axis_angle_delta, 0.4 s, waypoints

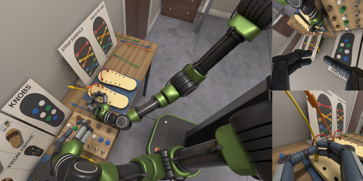R 630 101 890, 76 -64 -4, -64 -76 13, 0, tips 0 -8 130, 12 7 131, -12 6 131. L 537 308 1079, 44 -74 -51, 66 65 -37, 26, tips 0 22 130, 12 -21 131, -12 -21 131. Base. Camera 303 363 1586, 16 -46 -87, -93 -37 3

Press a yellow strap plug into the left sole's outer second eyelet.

right position: 0.0 0.0 -0.3; gripper: 0.1; thumb: 0.0 0.4 -0.2; index: 0.0 -0.3 -0.1; middle: 0.0 -0.3 -0.1
left position: 0.0 0.0 0.0; gripper: 2.7; thumb: 0.0 0.0 0.0; index: 0.0 0.0 0.0; middle: 0.0 0.0 0.0
